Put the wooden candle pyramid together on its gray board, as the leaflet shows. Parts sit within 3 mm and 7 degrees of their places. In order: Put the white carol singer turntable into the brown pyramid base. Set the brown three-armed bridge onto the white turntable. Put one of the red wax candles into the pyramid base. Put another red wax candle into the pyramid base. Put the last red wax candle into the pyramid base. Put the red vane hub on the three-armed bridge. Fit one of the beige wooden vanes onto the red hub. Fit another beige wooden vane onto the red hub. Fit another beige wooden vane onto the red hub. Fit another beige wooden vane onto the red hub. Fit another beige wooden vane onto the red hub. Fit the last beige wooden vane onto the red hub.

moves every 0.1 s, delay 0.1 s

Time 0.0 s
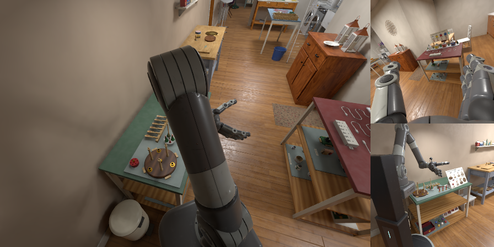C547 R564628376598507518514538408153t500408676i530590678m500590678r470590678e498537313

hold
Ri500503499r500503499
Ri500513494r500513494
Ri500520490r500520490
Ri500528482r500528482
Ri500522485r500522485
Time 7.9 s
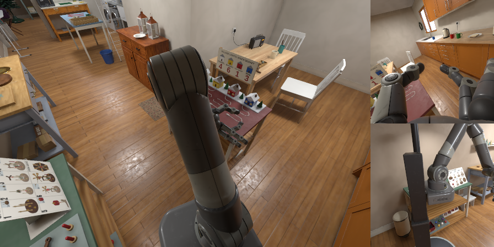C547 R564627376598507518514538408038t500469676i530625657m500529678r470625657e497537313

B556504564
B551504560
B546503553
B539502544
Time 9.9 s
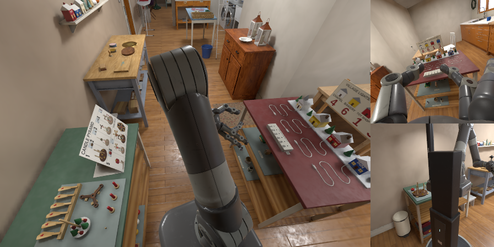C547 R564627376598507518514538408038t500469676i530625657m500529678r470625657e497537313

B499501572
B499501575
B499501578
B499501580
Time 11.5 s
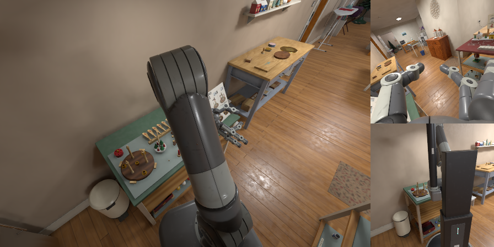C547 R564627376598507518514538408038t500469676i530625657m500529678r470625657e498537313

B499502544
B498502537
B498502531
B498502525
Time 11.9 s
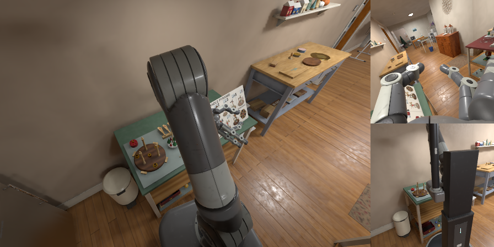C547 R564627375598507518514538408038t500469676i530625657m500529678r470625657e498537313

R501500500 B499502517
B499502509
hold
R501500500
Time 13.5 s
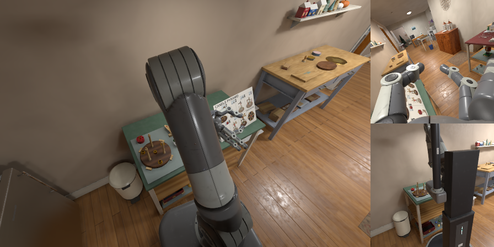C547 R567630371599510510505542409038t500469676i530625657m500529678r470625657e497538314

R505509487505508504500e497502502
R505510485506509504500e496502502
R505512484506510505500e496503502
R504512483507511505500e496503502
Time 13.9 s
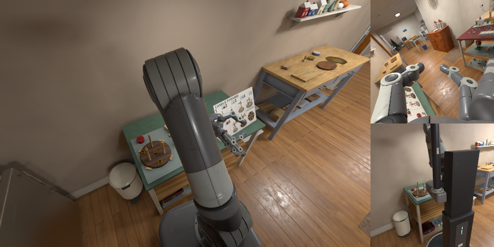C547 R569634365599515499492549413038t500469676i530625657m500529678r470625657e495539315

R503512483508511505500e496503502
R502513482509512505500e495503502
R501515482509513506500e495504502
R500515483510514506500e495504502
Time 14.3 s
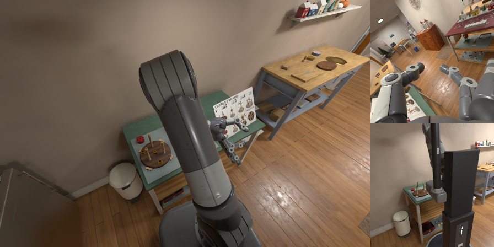C547 R570640357596523485474558423038t500468676i530625657m500529678r470625657e492541316

R499515483512515505500e494504502
R497516484513515505500e494504502
R495517485514516505500e494505502
R494517487515517504500e494505502
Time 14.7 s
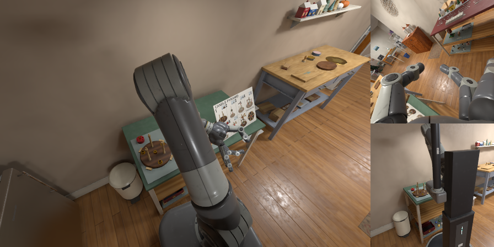C547 R569648349589535470454568442038t500468676i530625657m500529678r470625657e489543317

R493518489516517504500e494505501
R492518492517517504500e493504501
R491517495518517504500e493504501
R490518499519518503500e493505501
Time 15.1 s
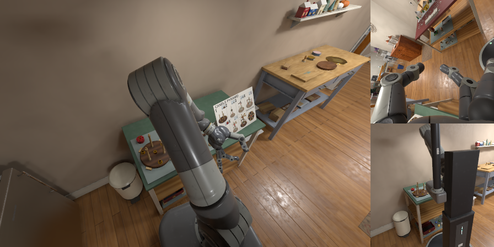C547 R565657344575550457438576479038t500468676i530625657m500529678r470625657e485546318

R489518502520519503500e493506501
R489516506521519503500e492505500
R489515510521519502500e492505500
R489515514522519501500e493505500
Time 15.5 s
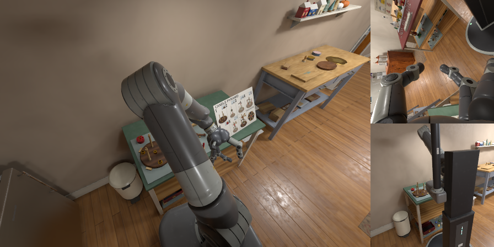C547 R561664345562564455435574517038t500468676i530625657m500529678r470625657e482548318

R490513518523519501500e492505499
R490510520523520501500e491505498
R489507520523521501500e490506497
R487505518522523501500e487507495
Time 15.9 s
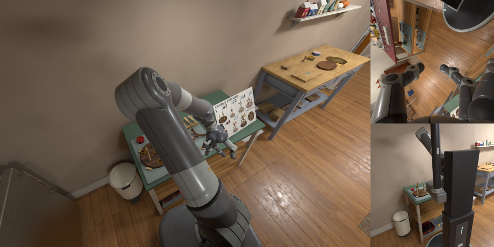C547 R555671354548580464449558564038t500468676i530625657m500529678r470625657e476552318

R485503517521524501500e485508494
R483501519521524501500e484508493
R482499523521524502500e484508492
R480498524521525502500e483510491
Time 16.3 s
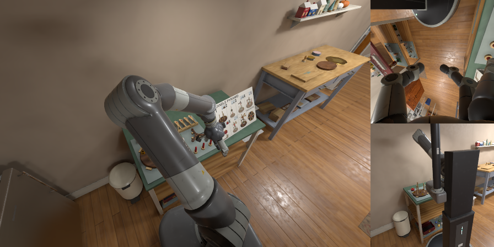C547 R549672361537590475475535590038t500468676i530625657m500529678r470625657e470555316

R476500522520526503500e480513490
R470503521518526505500e478517491
R466504521517526506500e477519489
R464504522517525507500e477520487
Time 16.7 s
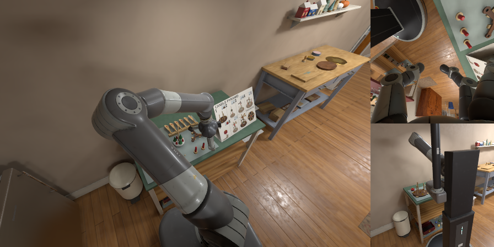C547 R538672372526596491513505599038t500468676i530625657m500529678r470625657e461562312

R463502522517524508500e477520486
R465500524517524508500e478521486
R470500525517524507500e480522486
R475499524516522506500e482522486
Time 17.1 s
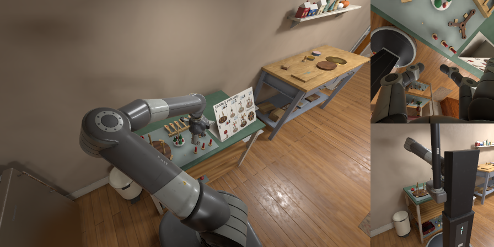C547 R521673383516598509550484585038t500468676i530625657m500529678r470625657e451572306

R480498522515521506500
R482498520514519506500
R483497519514518506500
R483495518514517506500
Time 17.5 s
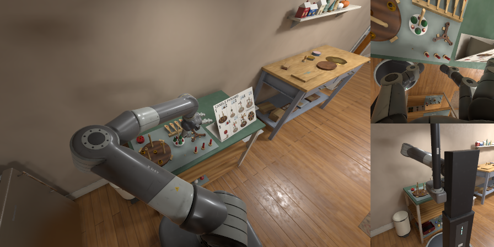C547 R511672394513596526577473559038t500468676i530625657m500529678r470625657e443581300

R483495516513515507500
R484494516512513507500
R485493515511513507500
R484493513511512508500e492518489
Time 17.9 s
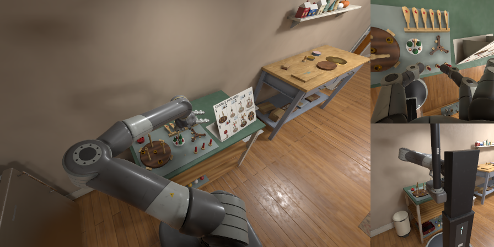C547 R503669403512590543592474529038t500468676i530625657m500529678r470625657e437591294

R485493512510510508500e492518489
R486493511509509507500
R487493510509508507500
R487493509508507507500
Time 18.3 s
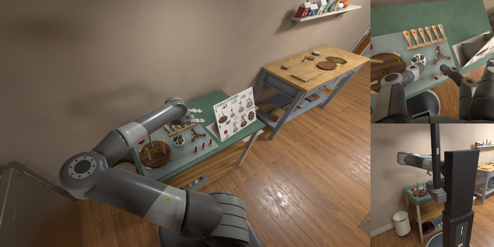C547 R497666408510585552597481512038t500468676i530625657m500529678r470625657e435597290

R488493507507506506500e496512492
R490494506506505505500e496512492
R491495505505504505500e497510494
R493496504504503504500
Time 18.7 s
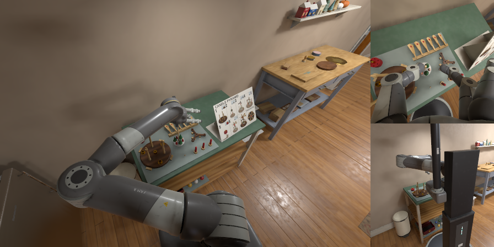C547 R492663411508580560599489501038t500468676i530625657m500529678r470625657e433601287

R495497503503502503500
R496498502503502503500
R497498502
hold
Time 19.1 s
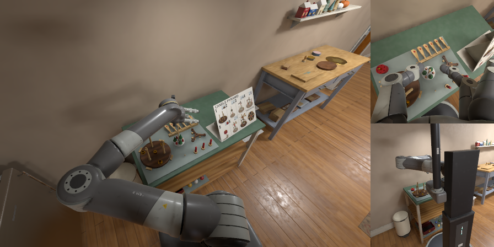C547 R489662413506577564600495496038t500468676i530625657m500529678r470625657e433604285

R500500500
hold
hold
hold
R501512500t500505500m500496500
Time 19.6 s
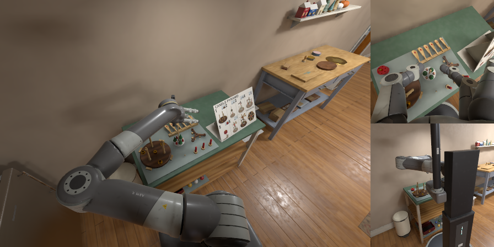C547 R489661413506577564600495496038t500468676i530625657m500529678r470625657e433604285

R501525501
R501536501m500496500e498528504
R501542501t500504500m500496500
R502538500t500504500m500496500
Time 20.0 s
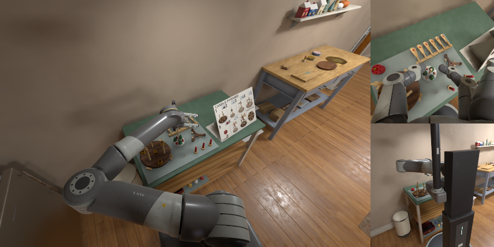C547 R489674413506577564600495496030t500473676i530625657m500526678r470625657e432611286

R501530500t500504500m500496500
R500523500t500504500m500496500
R500517500t500504500m500496500
R500509499t500504500m500496500
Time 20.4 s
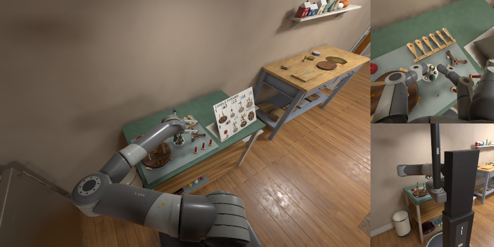C547 R489686414506577564600495496021t500477676i530625657m500521678r470625657e432621287

Rt500504500m500496500
R500500500t500504500m500496500
Rt500504500m500496500
R500500500500501500500t500504500m500496500
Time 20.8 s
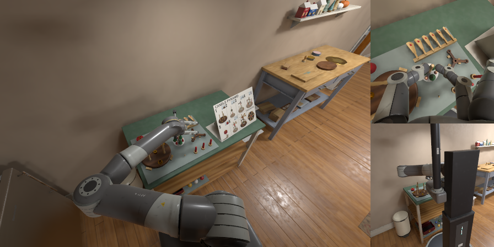C547 R489688413506577564600495496011t500482676i530625657m500516678r470625657e432623287

Rt500504500m500496500
Rt500504500m500496500
R500498501t500504500m500496500
R501491501t500503499i500499501m500495498r500499501e500496501
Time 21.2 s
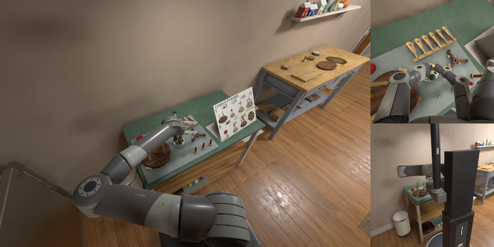C547 R489688413507576564600495495006t500485676i530625657m500513678r470625657e432623286

R500482500t500506497i500495504m500488495r500495504e500490500
R500475499t500510495i500493506m500483491r500493506
R498471498i500493506m500484492r500493506
R492466495t500511496i500492506m500483493r500492506
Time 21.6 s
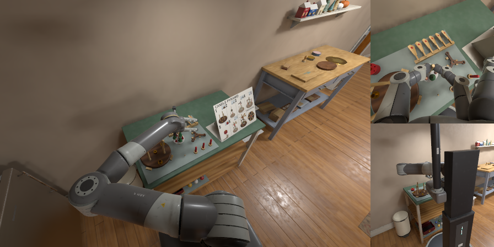C547 R489679413507576564600495495003t500486675i530620661m500512677r470620661e432618286

R484459492i500492506r500492506e499472481
R476459487i500492506r500492506e499476473
R471462484500500500500i500492505r500492505e500482470
R467465483i500492505r500492505e500487466
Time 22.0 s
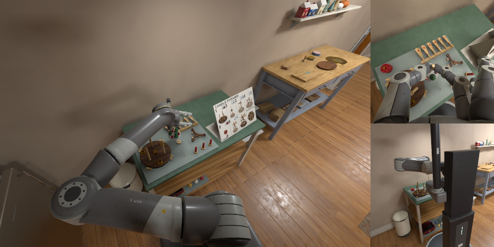C547 R481662409506576564600495496002t500486676i530611668m500512678r470611668e431607278

R465468481e501491465
R462474478i500494503m500483492r500494503
R459482475
R459492473i500495502r500495502
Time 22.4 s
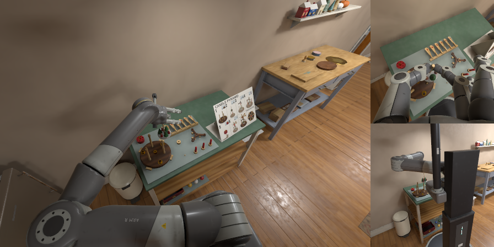C547 R465649400506576564600496495002t500486676i530603673m500512678r470603673e432602263

R461500473i500495502r500495502
R471507480i500495502r500495502
R482515487e501519485
R492528494
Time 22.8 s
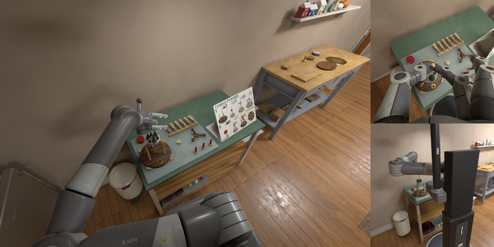C547 R449651389507576564600495495002t500486676i530596675m500512678r470596675e433610247

R498539499
R500544500
R501543500
R501535500
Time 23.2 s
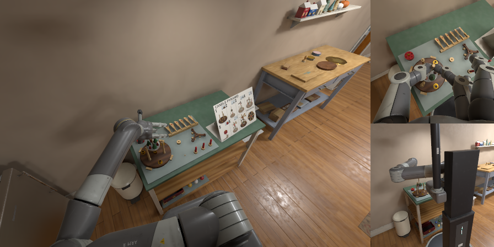C547 R449668388507576564600495495002t500486676i530596676m500512678r470596676e433619246

R500525500e501519500
R500514499
R500506499
hold
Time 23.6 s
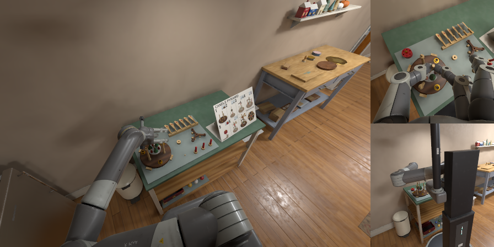C547 R449677388507576564600495495002t500486676i530596676m500512678r470596676e433626246

hold
hold
R499500500500500499500
R499501501
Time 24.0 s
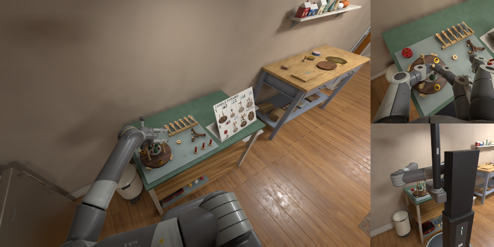C547 R449677388507576564600495495002t500486676i530596676m500512678r470596676e433627246

R499503501501500499500
R500505500
R500507499
R500508500
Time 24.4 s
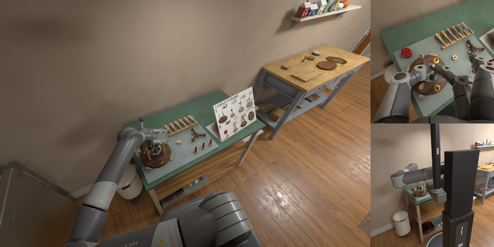C547 R448679389508576565600494495002t500486676i530596676m500512678r470596676e434629245

R500509500
R500509500
R500506500
hold
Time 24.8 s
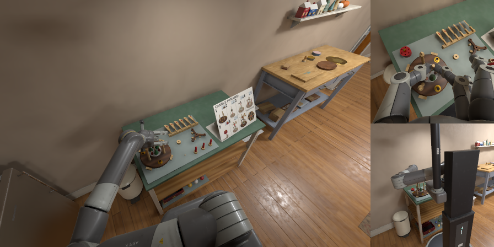C547 R448683389508576565600494495002t500486676i530596676m500512678r470596676e434631245

hold
R501501500t500508497m500487495
Rt500503499m500496498
R500502500t500499500m500501500
Rt500498500m500502500
R500501500t500496500m500503500
